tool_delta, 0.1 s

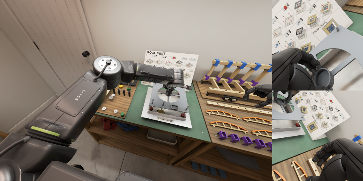R 518 313 264, 0 100 0, -24 0 97, 29, tips 13 18 105, 19 60 106, 6 59 105, -8 34 55, -18 33 50. L 212 416 431, 0 100 0, -24 0 -97, 30, tips 12 -17 104, 20 -61 105, 6 -59 105, -9 -36 47, -18 -35 43. Base. Camera 543, 0 68 73, 100 0 0

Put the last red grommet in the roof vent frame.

R500500500500500500501t500500500i500500500m500500500r500500500l500500500 L501500529500500500485t506463485i497521493m499516494r500500500l500500500 B500500500
